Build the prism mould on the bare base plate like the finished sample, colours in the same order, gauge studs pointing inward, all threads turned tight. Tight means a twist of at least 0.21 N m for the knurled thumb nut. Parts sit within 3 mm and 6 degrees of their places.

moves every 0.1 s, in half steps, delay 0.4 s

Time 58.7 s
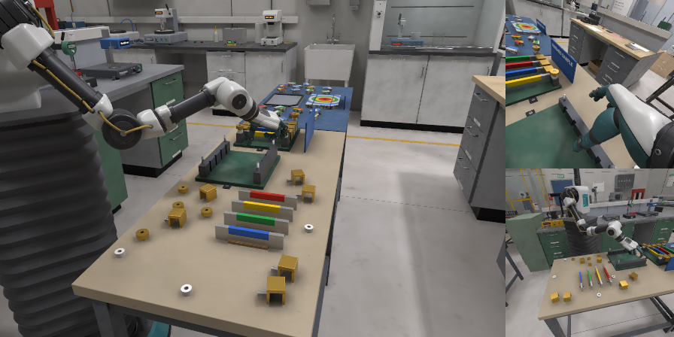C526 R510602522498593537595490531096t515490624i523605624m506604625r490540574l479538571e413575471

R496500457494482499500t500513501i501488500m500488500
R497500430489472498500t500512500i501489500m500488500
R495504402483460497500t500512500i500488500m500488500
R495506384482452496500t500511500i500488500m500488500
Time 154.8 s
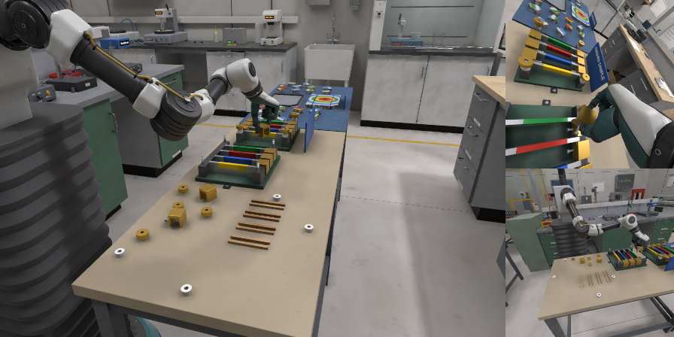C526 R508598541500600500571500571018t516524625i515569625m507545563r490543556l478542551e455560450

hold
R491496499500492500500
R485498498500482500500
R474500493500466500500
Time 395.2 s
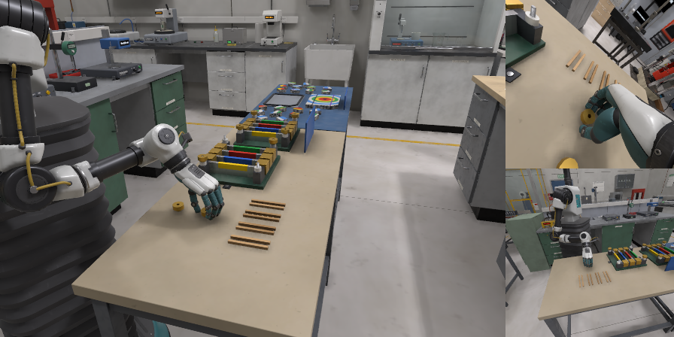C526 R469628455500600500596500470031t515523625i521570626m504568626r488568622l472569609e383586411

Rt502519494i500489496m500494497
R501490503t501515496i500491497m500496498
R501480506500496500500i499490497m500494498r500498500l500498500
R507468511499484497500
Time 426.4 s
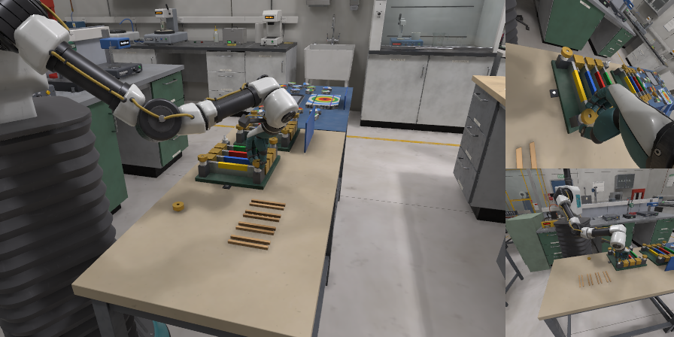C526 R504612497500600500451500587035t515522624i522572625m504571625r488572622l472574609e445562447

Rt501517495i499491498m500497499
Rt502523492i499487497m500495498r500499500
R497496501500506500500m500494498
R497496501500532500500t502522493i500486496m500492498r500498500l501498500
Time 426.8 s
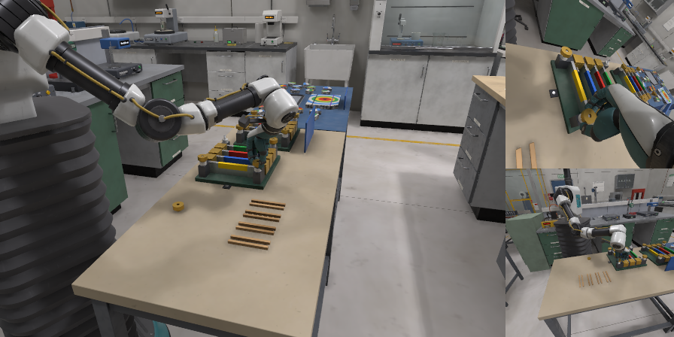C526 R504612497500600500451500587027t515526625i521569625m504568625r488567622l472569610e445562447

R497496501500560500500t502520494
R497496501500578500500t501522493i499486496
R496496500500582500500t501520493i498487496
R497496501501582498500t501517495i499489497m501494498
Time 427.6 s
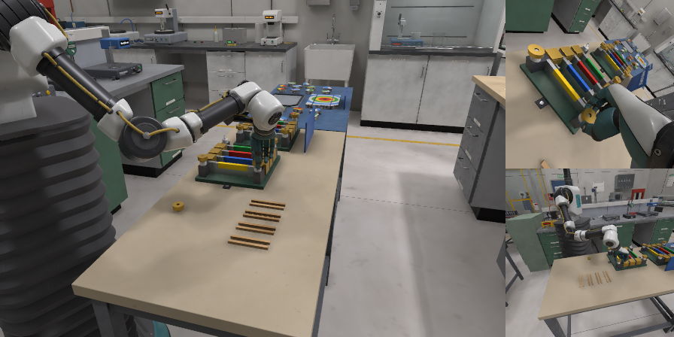C526 R504612497500600500499500600023t515529624i522568625m503567625r488562622l473564610e437570435

R498498499500594500500m501496499
R498496499498600499500
R498496499498604499500t501512497i499491498
R498498499498604499500
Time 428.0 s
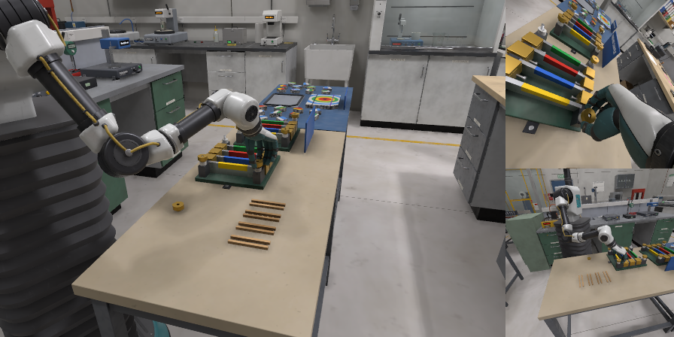C526 R503612497500600500555500583024t515529624i522568626m504567625r488562622l473564610e427578432

R498498499498606499500
R498496499497606501500
R498496499497606501500
R498496499498606499500
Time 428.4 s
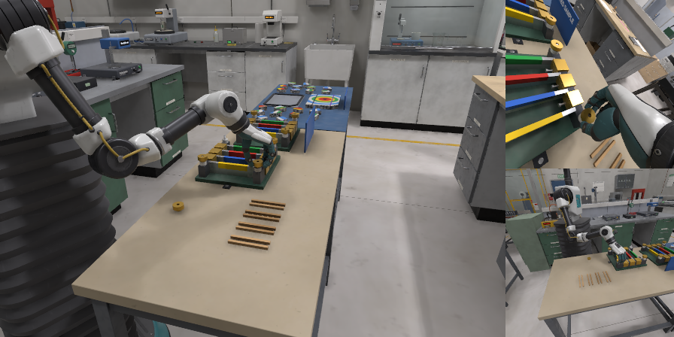C526 R503612497500600501595500530024t515529624i522568626m504568626r488562622l473564610e416584445

R498496499498604499500
R498496499498602499500t501511497i499492498m500496498
R499496497500600500500
R497496498500594500500
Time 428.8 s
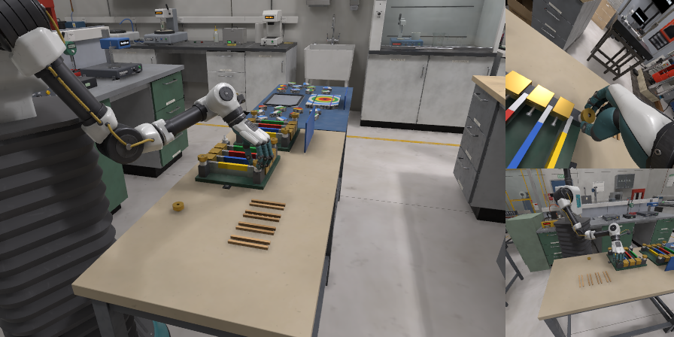C526 R504612497499600500590501457024t516529624i522568626m504567625r488562622l473564610e416580463

R497496498500586500500t501513497
R497496498500558500500
R497496498500526500500t501514496i499491498m500496499
Ri499492498
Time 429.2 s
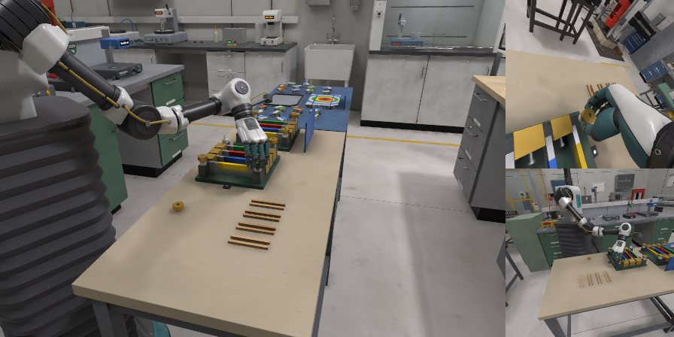C526 R504612497500600500541500409024t516528624i522567626m504567625r488562622l473564610e426568477

hold
R497496498500500500500t501513497
hold
Rt501512497
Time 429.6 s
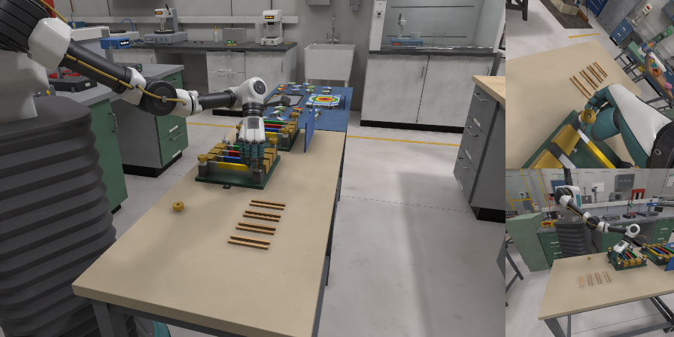C526 R504612497500600500499500400024t515528624i522567626m504567625r488562622l473564610e434556483

Rt501508498i499496499m500498499
Rt500501500i500499500m500499500
R496496500500488500500t500498500i500502500m500502500r500502500l500502500
R496496500500456500500t500497500i500504500m500504500r500504500l500504500
R496498500501426498500t500497500i500505500m500505500r500505500l500505500
R494498499501410498500i500503500m500503500
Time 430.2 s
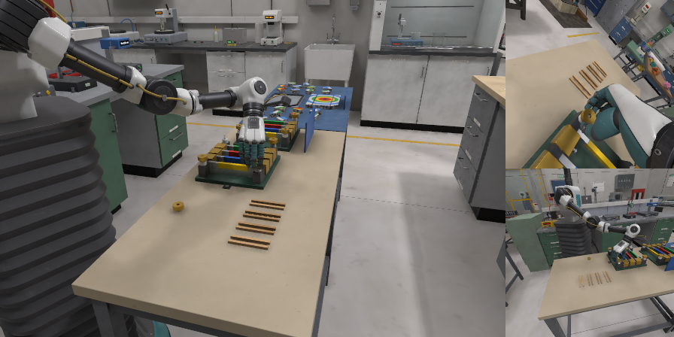C526 R504612497500600500499500400024t515527624i521567626m504567625r488562622l473564610e435556483

R496496500500404500500i500501500
R497496501498400499500t500499500r500505500l500506500
R497496501498398499500l500505500
R497498498500396500500i500499500
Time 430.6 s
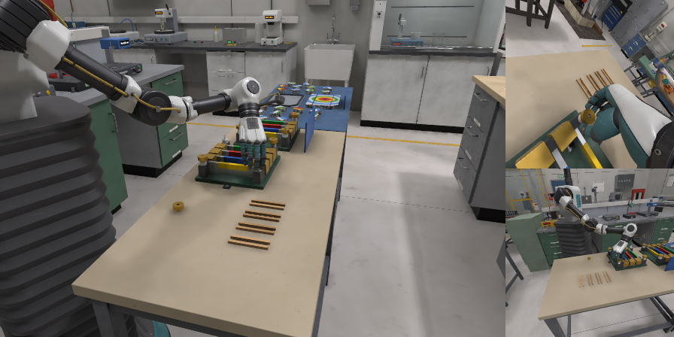C526 R504612497500600500526500403032t515524625i521571626m504570625r488566622l473568610e429565479

R497498498500394500500
R497496498500394500500
R497496501500394500500
R497496501502394501500
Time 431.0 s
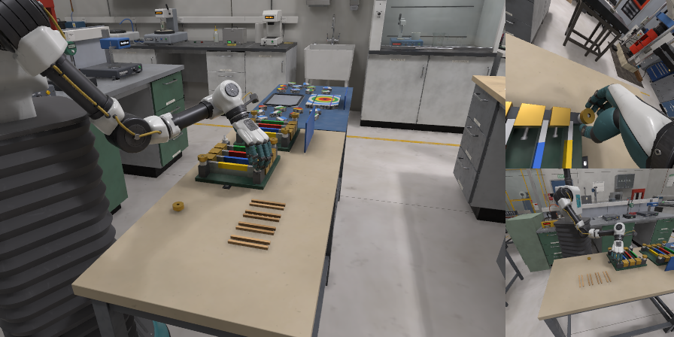C526 R504612497500600500581500442034t515523625i521572626m504571625r488571622l473573610e417578467

R497498501502396501500
R498496499502400501500
R498496499502404501500
R499496502502410501500
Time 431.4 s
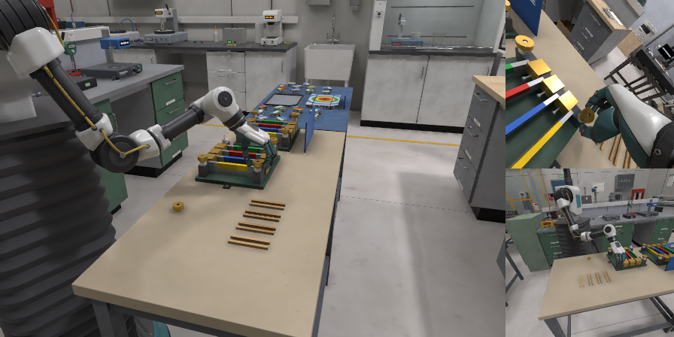C526 R504612497500600499599500513034t515522625i521571626m504571625r488572622l473574610e415584450

R499498502501414503500
R500496500501414503500
R498496499501416503500
R498496499502416501500
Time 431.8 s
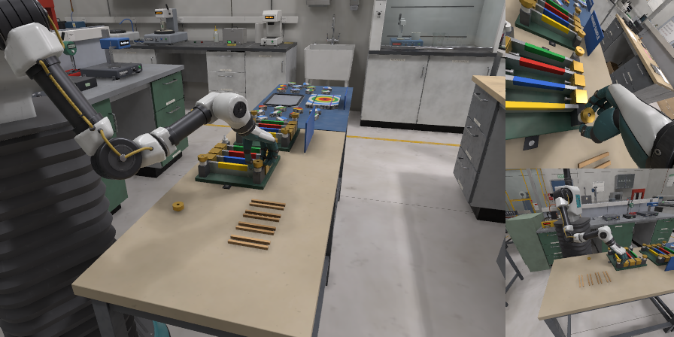C526 R504612497501600499567500575034t515522625i521572626m504571625r488572622l473574610e424580434

R500496500500416500500
R500494500500416500500
R497494501499426502500
R496494502502454501500
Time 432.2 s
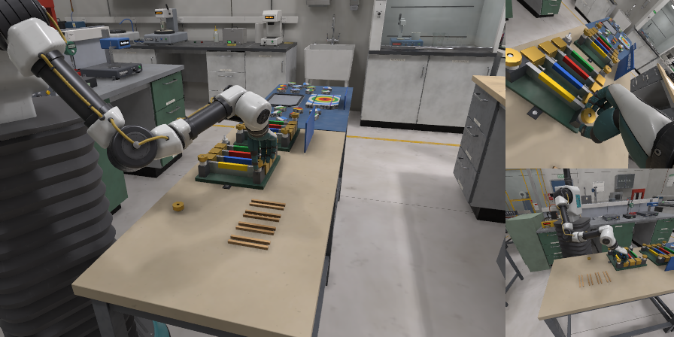C526 R504612497500600499513500599034t515522625i521571626m504571625r488572622l473574610e435572433

hold
hold
hold
R497498498498502499500t500503500i500497500m500498500r500497500l500499500
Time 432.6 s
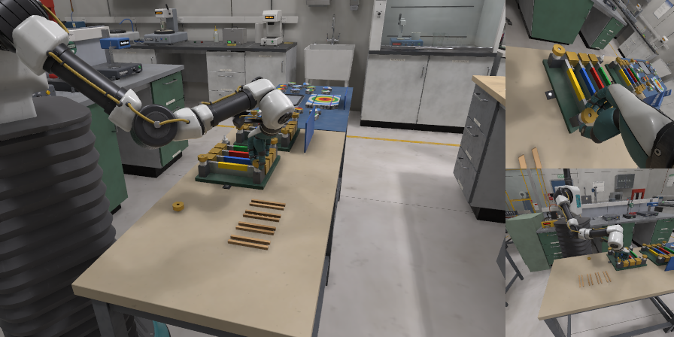C526 R504612497500600500457500590034t515522625i521571626m504571625r488572622l473574610e444564445

Rt500506500i500494500m500495500r500495500l500496500
Rt500506500i500494500r500495500
Rt500501500i500498500m500498500r500495500l500495500
Rt501510497i499494498m500499499r500495500l500494500
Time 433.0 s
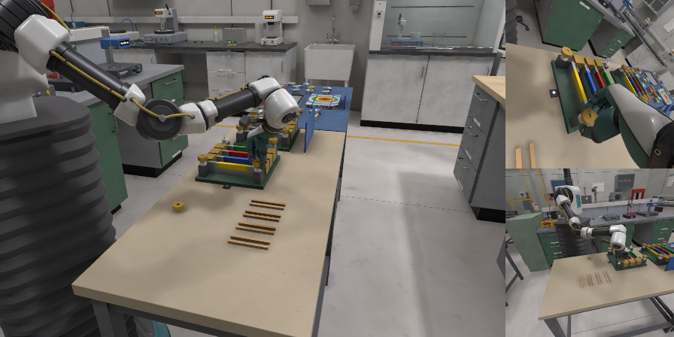C526 R504612497500600501451499587034t515522625i521571626m504571625r488572622l473574610e446562447

Rt501519494i499490497m500497499
Rt502521493i499488496m500496498
R497496501500506500500i499487496m501494498r500499500l500498500
R497496501500532500500r500499500
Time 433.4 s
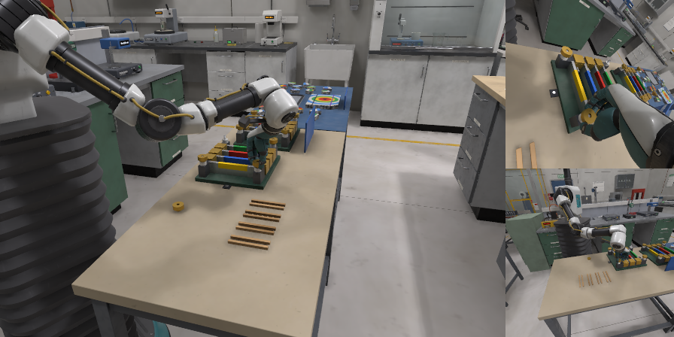C526 R504612497500600500451500587026t515526625i522568626m504567625r488566622l473570610e445562447

R497496501500562500500t502519494i499486496
R496496500500578500500
R496496500500582500500t501515496i500488497m500496499
R497496501500584500500t501512497i500490498m500497499
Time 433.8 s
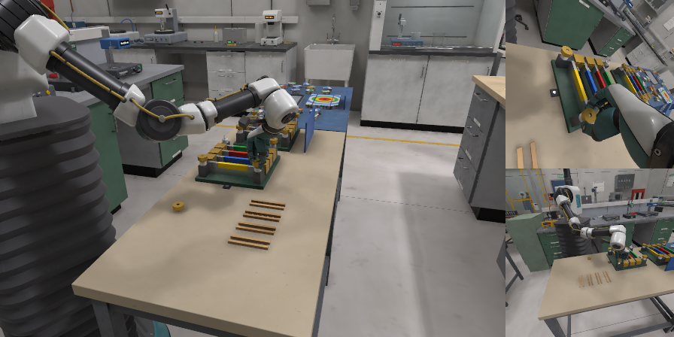C526 R504613496500600500452500588023t515529624i521568625m504567625r488562622l473565610e445562447

R497496501499584497500t502512497
R497496501499584497500t502510497i499491498
R497496501500586500500t502510498
R497496501500590500500t502509498i499492498m500497499
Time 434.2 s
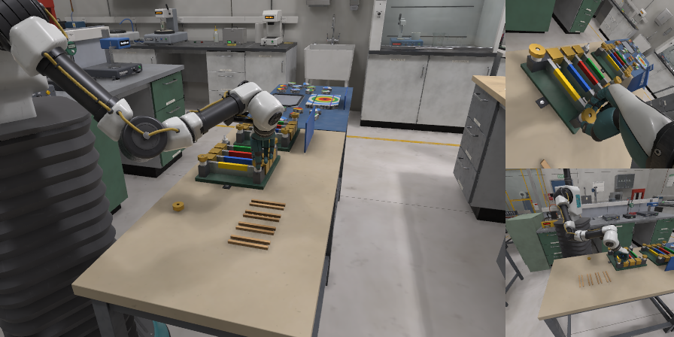C526 R504613497500600500499500600023t515529624i521568625m504567625r488562622l473564610e438570435

R497496501500594500500
R497496501498600499500t501509498m500498500
R500496500498604499500t501510498
R498496499498606499500t502511497i499491498m500497499
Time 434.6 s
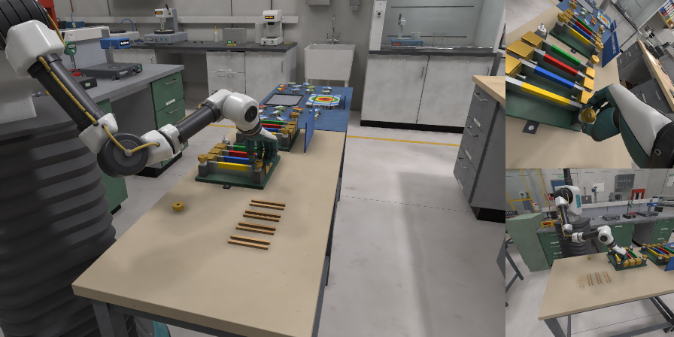C526 R503612497500600500555500583024t515528624i522568626m504567625r488562622l473564610e427578432

R498498499498606499500
R498498499498606499500t502510497
R498496499498604499500t501510497
R499496497498604499500
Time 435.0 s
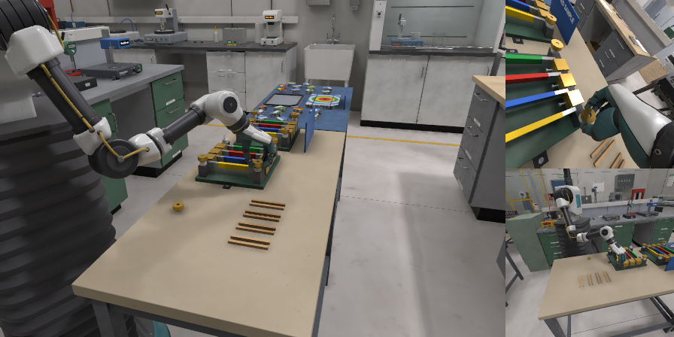C526 R503612497499600500596500529024t515528624i522568626m504567625r488562622l473564610e416584445

R499496497498604499500t500512497
R498496499498600499500t501513497
R498496499500600500500
R499496497500594500500
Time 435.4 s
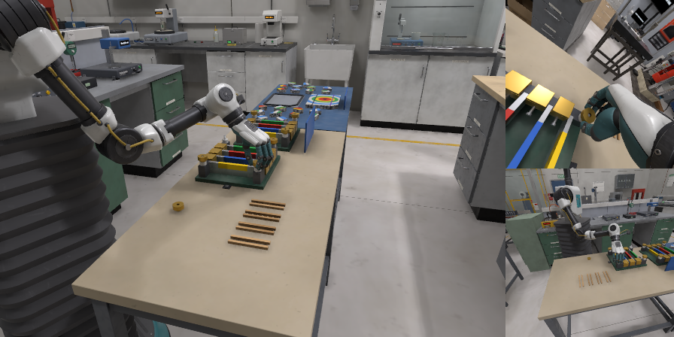C526 R503613497500600501591500458024t516528624i522568626m504566625r488562622l473564610e415580463

R499496497500588500500
R497496498500558500500
R497496498500526500500t502512497m500499500
Rt502511497i499493498
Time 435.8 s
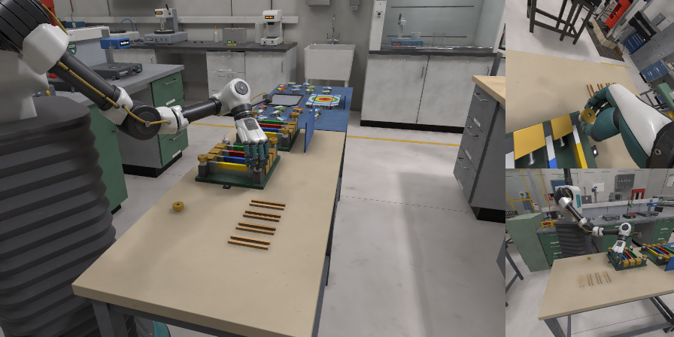C526 R504613497500600500541500409024t516528624i522567626m504566625r488562622l473564610e426568477

hold
hold
R497496498500500500500t501507499i500496499
R497496498500496500500t500501500i500499500m500501500
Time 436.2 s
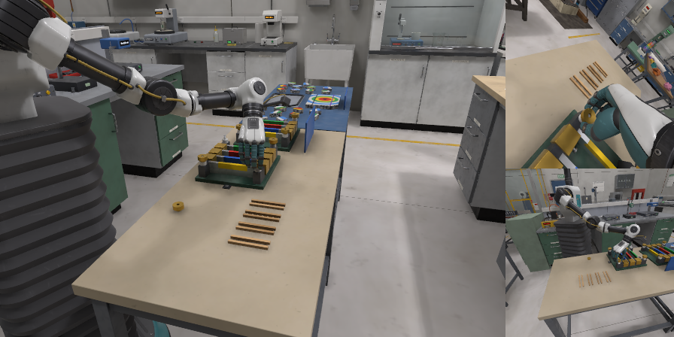C526 R504613497500600500499500400024t515528624i522567626m504566625r488562622l473564610e434556483

R497496498500466500500t500499500i500502500m500502500r500502500l500502500
R496498500500434500500t500497500i500504500m500504500r500504500l500504500
R494498499500410500500t500496500i500505500m500505500r500505500l500505500
R496496500501402498500m500503500
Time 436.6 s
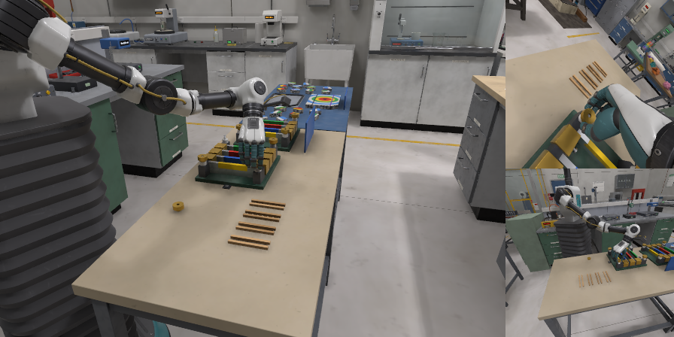C526 R504613497500600499498499400024t515527624i521567626m504566625r488562622l473564610e435556483

R496496500500400500500r500507500l500507500
R497498501500398500500
R497498501500396500500i500499500
R497498498500396500500
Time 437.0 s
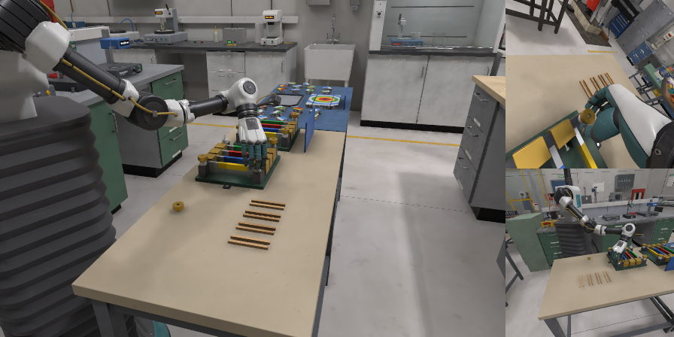C526 R504613497500600500536500407032t515524625i522571626m504570625r488565622l473568610e427567478

R497496498500394500500
R498496499500396500500
R497496501500396500500
R497496501502396501500t500501500
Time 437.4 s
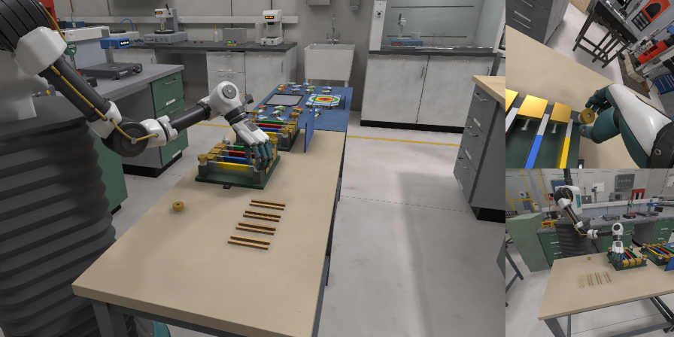C526 R504613497500600500588500453035t515522625i521572626m504571625r488572622l473574610e416580464

R497496501502398501500
R498498499502402501500
R498498499502406501500
R498496499501410503500
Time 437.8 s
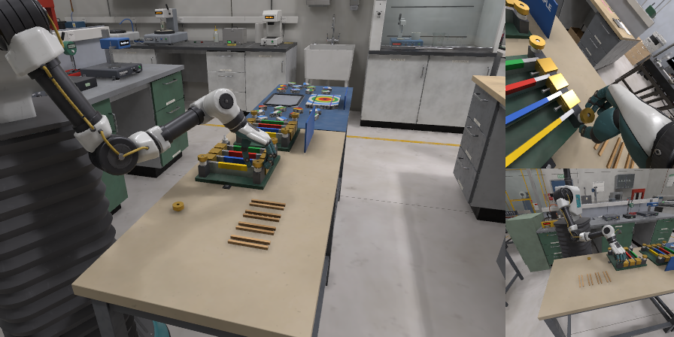C526 R504613497500600499597500525035t515522625i521571626m504571625r488572622l473574610e416584447

R500496500501414503500
R500496500501416503500
R500496500501418503500
R500496500500418500500
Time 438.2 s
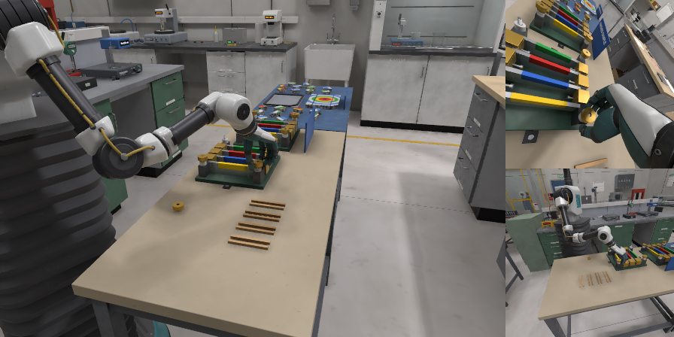C526 R503613496501600499558500581034t515522625i521572626m504571625r488572622l473574610e426579432

R500496500500418500500
R497496501500420500500
R496494502502444501500
hold
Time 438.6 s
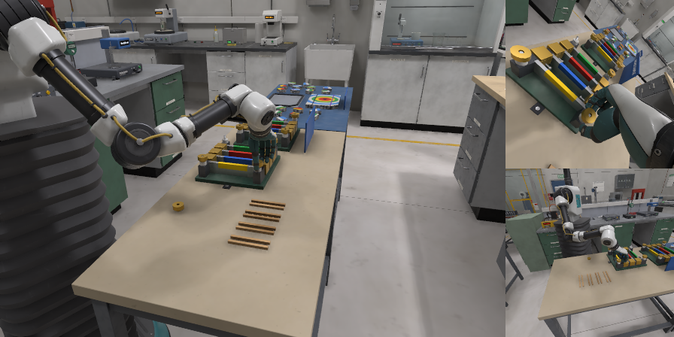C526 R504613496500600499502501600034t515522625i521572626m504571625r488572622l473574610e437571434

hold
hold
hold
Rt500506500i500493500m500496501r500495500l500496500
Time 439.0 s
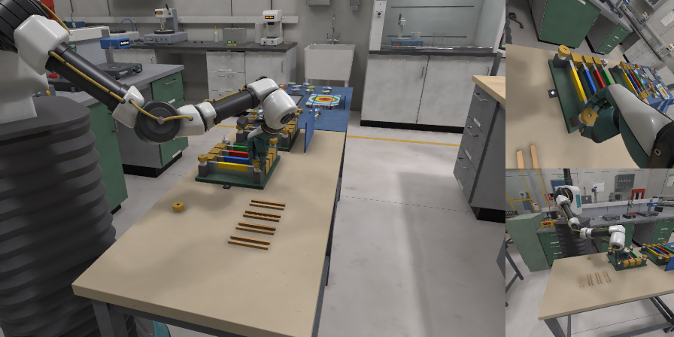C526 R504613497500600500452500588034t515522625i521572626m504571625r488572622l473574610e445562447

hold
Rm500495500r500495500l500496500
Rt500504499i499496499m500499499r500493500l500493500
Rt500509498i499494498m500499499
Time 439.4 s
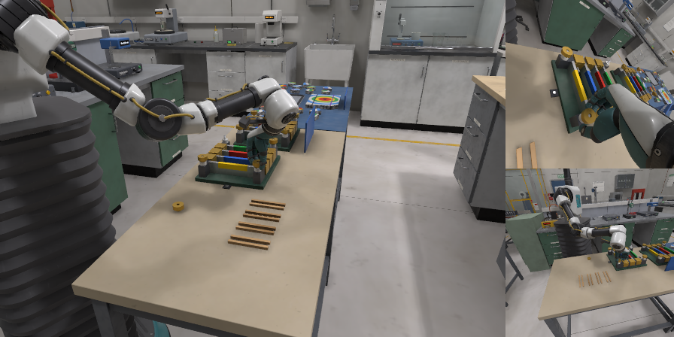C526 R504613496500600500451500587034t515522625i521572626m504571625r488572622l473574610e446562447

Rt500511497i499494498
Rt500509497
R497496501498506499500t500510497i500492498m500497499r500499500l500498500
R497496501498532499500i500491498
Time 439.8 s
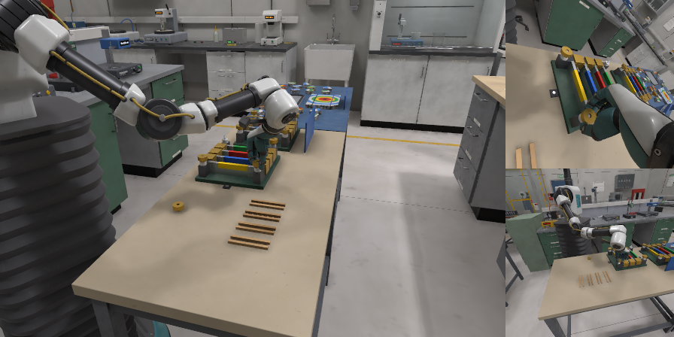C526 R504613497500600500451500587026t515526625i521567626m504567626r488566622l472569610e446562448

R496496500498562499500t501512497
R497494498501578498500t501514496i499490497m501496499
R497496498501582498500t502515496
R498496499501584498500t502515496i499489497
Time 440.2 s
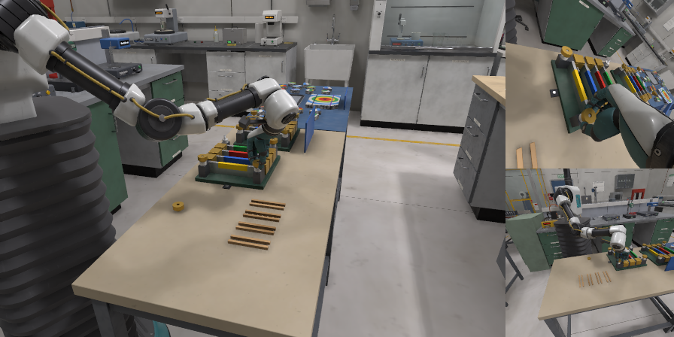C526 R504613497500600500452500588025t515528624i521567626m504567625r488562622l472564610e445562447

R497496501500584500500t502515496m500495498
R497496501500586500500t502512497i499490498m500495499
R497496501500586500500t501509498i499491498m500496499
R497496501500590500500i499492498
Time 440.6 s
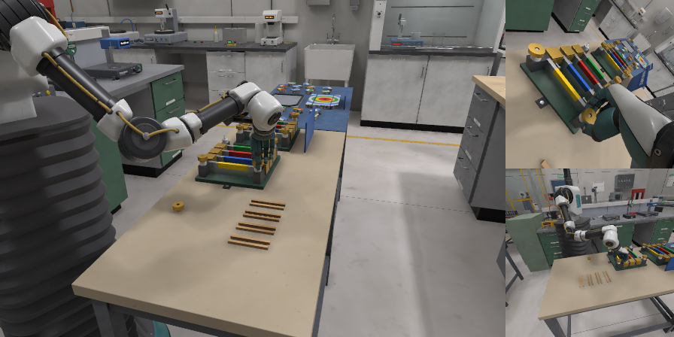C526 R504613497500600499499501600024t515529624i522567626m504567625r488561622l472563610e437571435

R498496499498594499500t501508498i499493498m500497499
R498496499498598499500t501507498
R498496499498602499500t501507499
R498496499498606499500
